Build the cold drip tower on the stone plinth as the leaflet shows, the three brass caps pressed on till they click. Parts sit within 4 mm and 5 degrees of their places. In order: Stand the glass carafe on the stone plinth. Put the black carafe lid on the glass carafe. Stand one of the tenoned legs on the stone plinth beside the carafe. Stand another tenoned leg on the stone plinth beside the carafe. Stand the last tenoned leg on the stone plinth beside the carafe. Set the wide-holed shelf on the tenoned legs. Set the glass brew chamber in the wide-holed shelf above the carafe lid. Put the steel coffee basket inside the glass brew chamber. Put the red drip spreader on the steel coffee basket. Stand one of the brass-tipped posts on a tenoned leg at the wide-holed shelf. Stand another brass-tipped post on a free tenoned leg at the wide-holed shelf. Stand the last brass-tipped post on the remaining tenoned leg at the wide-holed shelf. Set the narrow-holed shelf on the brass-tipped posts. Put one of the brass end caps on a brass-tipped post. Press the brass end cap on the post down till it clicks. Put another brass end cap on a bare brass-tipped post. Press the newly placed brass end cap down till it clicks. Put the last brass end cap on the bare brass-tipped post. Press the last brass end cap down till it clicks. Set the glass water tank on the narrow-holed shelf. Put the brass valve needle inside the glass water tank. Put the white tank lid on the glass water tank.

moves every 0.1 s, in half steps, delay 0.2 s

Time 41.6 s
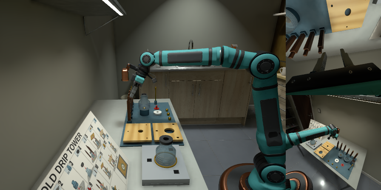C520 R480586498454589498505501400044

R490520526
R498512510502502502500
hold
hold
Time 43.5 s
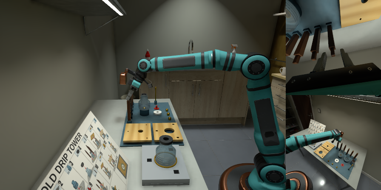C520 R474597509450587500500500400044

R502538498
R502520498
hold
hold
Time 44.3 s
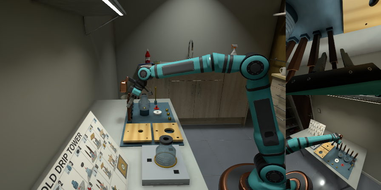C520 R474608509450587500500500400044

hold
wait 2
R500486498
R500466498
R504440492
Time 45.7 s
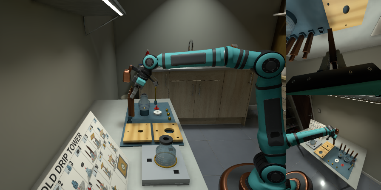C520 R483587492450587501500501400019

R564466374
R564464376
R564466376
R562464376
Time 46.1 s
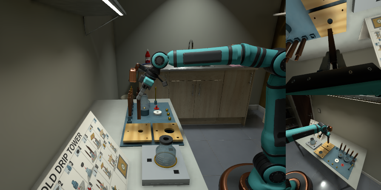C520 R493582471450587501500501400019

R562466376
R562464376
R564466376
R564466376
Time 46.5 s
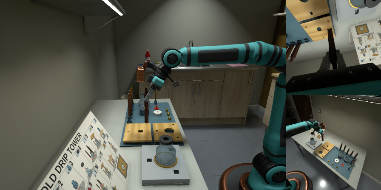C520 R503576450450587501500501400019

R564466376
R562466376
R562466376
R562474376
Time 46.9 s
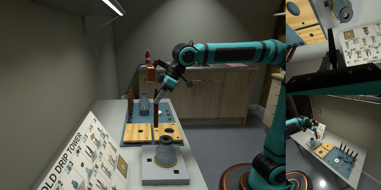C520 R513571429450587501500501400019

R564488376
R560516384
R552548398
R542580422
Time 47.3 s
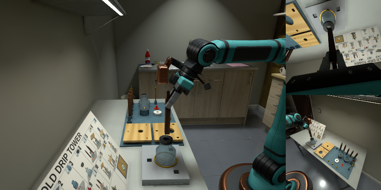C520 R523568408450587501500501400019

R530608446
R520618468
R510614486
R506596496
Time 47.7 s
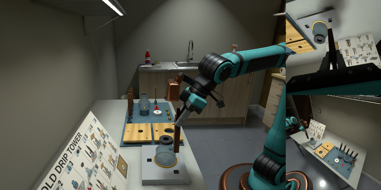C520 R530582395450587501500501400019

R504572500
R504546502
hold
hold
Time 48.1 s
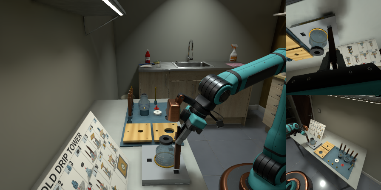C520 R530598394450587500500500400019

hold
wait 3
R502496504
hold
hold
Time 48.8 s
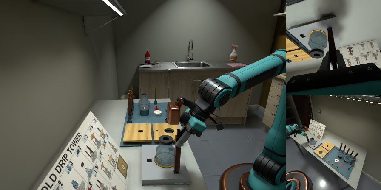C520 R530600394450587500500500400019

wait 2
R502500500
R502504500
R502508500
R502510502
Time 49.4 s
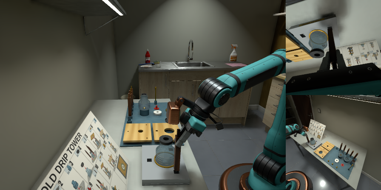C520 R530600394450587500500500400019

R502512502
R502512502
R502512500
R504512500
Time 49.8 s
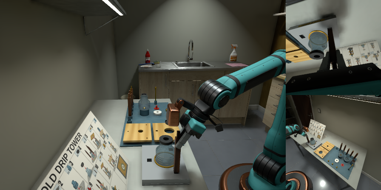C520 R530602394450587500500500400019

R502512500
R502512502
R502510502
R502510502
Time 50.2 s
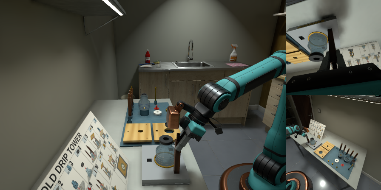C520 R530604394450587500500500400019

R504510502
R502512502
R502510502
hold
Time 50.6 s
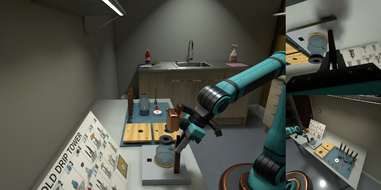C520 R530606394450587500500500400019

hold
hold
R502498500500500500518
hold
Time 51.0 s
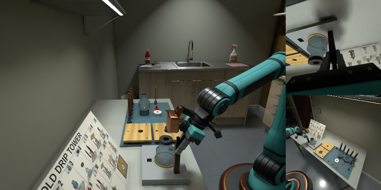C520 R530608394450587500500500400019

hold
hold
R504484502
R504462502
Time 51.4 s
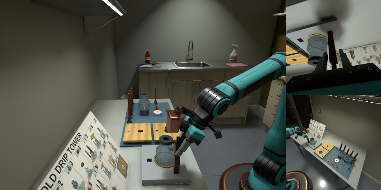C520 R530608394450587500500500400037

R502434502
R502408500
R498396508
R494394520
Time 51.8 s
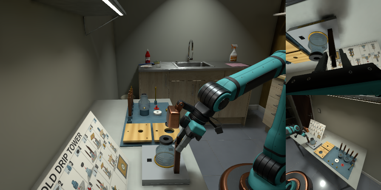C520 R530602394450587500500500400037

R482410546
R470432578
R458458606
R450478624
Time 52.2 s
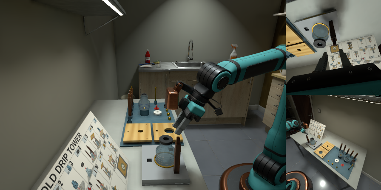C520 R528585398450587500500500400037

R448490630
R446496632
R448500632500500502507
R448502632
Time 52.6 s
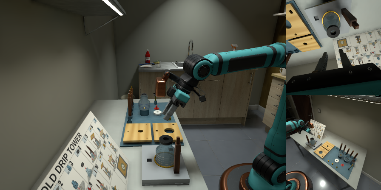C520 R520582418450587500500500400037

R448502632
R445502632
R447500632
R447502632
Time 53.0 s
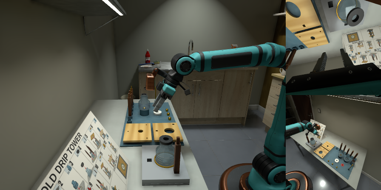C520 R511582440450587499501499400044

R447502630
R447502630
R446502630
R447502632
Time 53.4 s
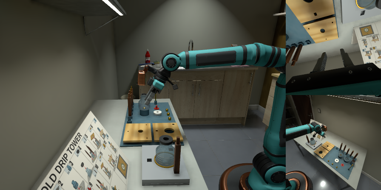C520 R501583462450587499501499400044

R447500632
R447500630
R446500630
R445502630
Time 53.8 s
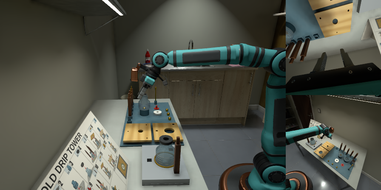C520 R492584484450587499501499400044

R446502630
R448502630
R452504622
R456512608
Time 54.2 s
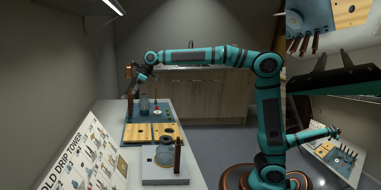C520 R483584505450587499501499400044

R466520584
R478528554
R490524528
R498514510
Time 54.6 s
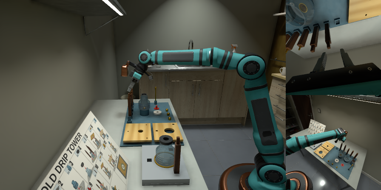C520 R475587523450587499500499400044

hold
hold
hold
hold
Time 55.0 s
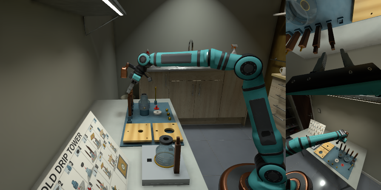C520 R474590526450586500500500400044

hold
hold
R502498494
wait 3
R500496498
hold
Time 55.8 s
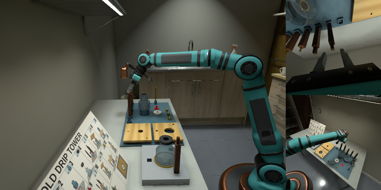C520 R474590525450586500500500400044

hold
R502514498
R502530498
R502550498
R502560498
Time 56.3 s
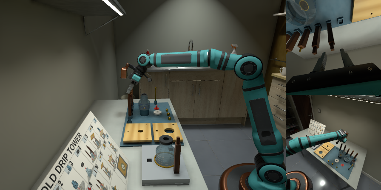C520 R474591525450586500500500400044

R502564498
R502562498
R502550498
R502538498
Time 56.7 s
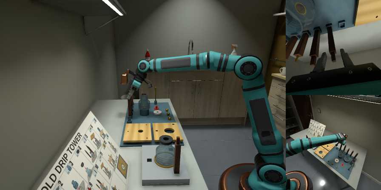C520 R474601525450586500500500400044

hold
R502508498
hold
R502498498500500500467
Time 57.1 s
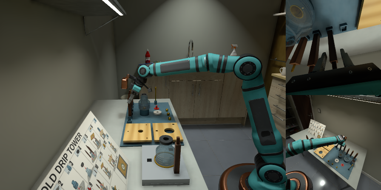C520 R474608525450586500500500400044

hold
hold
hold
R502494500
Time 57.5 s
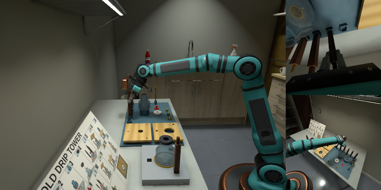C520 R474608525450586500500500400019

R502476500
R502456496
R506434486
R510424470
R518430436
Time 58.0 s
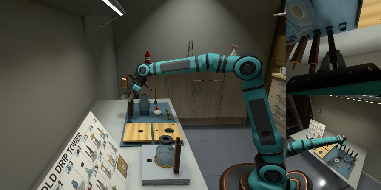C520 R474605525450586499500500400019

R524446406
R532468380
R534486370
R536496366500500500500
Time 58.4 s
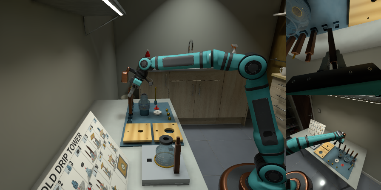C520 R476594517450586500500500400019

R536502364
R538504364
R538502364
R538502366
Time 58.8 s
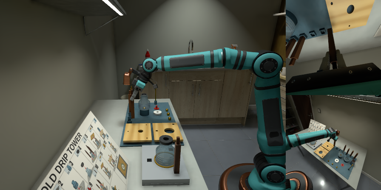C520 R482593495450586500500500400019

R536502366
R538504366
R537504364
R538502366
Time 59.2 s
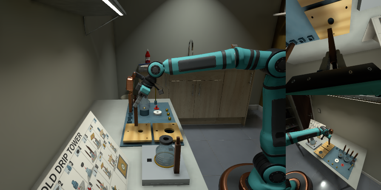C520 R488594472450586500500500400019

R538504366
R536504366
R536504366
R536502368
